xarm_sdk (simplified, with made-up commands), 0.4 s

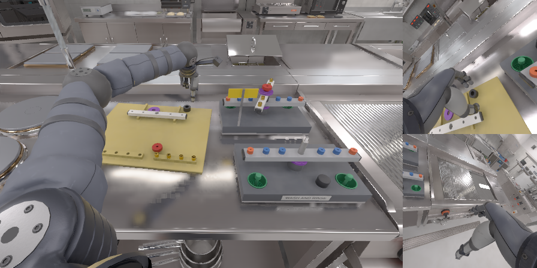R 458 -329 350, 0 0 -100, 100 0 0, 96, tips 15 -12 123, 21 106 124, 4 106 125, -13 107 122, -28 104 102. L 643 566 106, -1 0 -100, -76 -65 1, 49, tips 15 -14 124, 24 -79 126, 6 -79 126, -10 -40 66, -21 -39 60. Base. Head 41 39. Camera 114 57 500, 58 51 -64, 66 -75 0
right.set_servo_cartesian([458.0, -328.6, 350.2, 180.0, 0.0, 90.0])
right.set_gripper_position(850)
right.move_thumb(14.9, -12.0, 123.1)
right.move_index(21.1, 105.6, 124.2)
right.move_middle(3.9, 106.3, 125.3)
right.move_ring(-12.6, 106.7, 121.6)
right.move_little(-28.1, 104.4, 102.2)
left.set_servo_cartesian([642.6, 566.3, 106.1, 179.3, 0.4, -49.5])
left.set_gripper_position(436)
left.move_thumb(15.1, -14.5, 124.1)
left.move_index(24.2, -78.6, 125.6)
left.move_middle(6.0, -78.7, 125.6)
left.move_ring(-9.6, -40.2, 65.9)
left.move_little(-21.1, -38.8, 59.7)
base.move(0.0, 0.0, 0.0)
head.move(41.4, 39.5)

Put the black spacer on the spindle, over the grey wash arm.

right.set_servo_cartesian([458.0, -328.8, 350.3, 180.0, 0.0, 90.0])
left.set_servo_cartesian([646.9, 616.7, 53.7, 179.9, 0.2, -49.6])
left.move_thumb(15.3, -13.8, 124.1)
left.move_ring(-9.7, -40.2, 65.4)
left.move_little(-20.9, -38.8, 59.7)
